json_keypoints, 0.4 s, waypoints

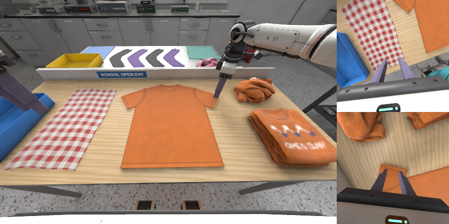R 603 -252 59, 0 0 -100, -91 42 0, 43. L 364 375 201, 0 0 -100, -24 -97 0, 43. Base. Head 0 49. Camera 148 0 426, 66 0 -75, 0 -100 0
{"right": {"points": [603.4, -251.9, 178.9, 631.7, -265.0, 58.7, 574.2, -238.3, 59.0]}, "left": {"points": [363.9, 375.0, 320.8, 356.6, 344.6, 200.7, 371.8, 405.9, 200.9]}, "base": [0.0, 0.0, 0.000], "head": [-0.001, 0.851]}

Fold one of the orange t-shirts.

{"right": {"points": [610.8, -258.3, 164.6, 638.9, -273.6, 44.6, 583.7, -242.5, 44.5]}, "left": {"points": [363.4, 372.3, 321.9, 355.9, 342.0, 201.9, 371.6, 403.2, 202.0]}, "base": [-0.1, 0.0, 0.000], "head": [0.001, 0.851]}
